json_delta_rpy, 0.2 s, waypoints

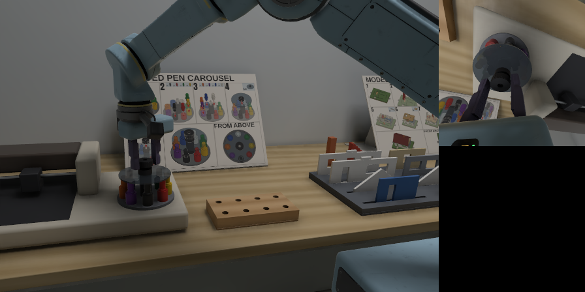R 437 504 126, -1 -1 -100, -52 86 0, 38. Camera -221 527 358, 92 -27 -29, -27 -96 4

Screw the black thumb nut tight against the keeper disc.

{"arm": {"position": {"x": -6.0, "y": -6.6, "z": 0.0}, "rotation": {"roll": 0.3, "pitch": -0.1, "yaw": 25.9}}}
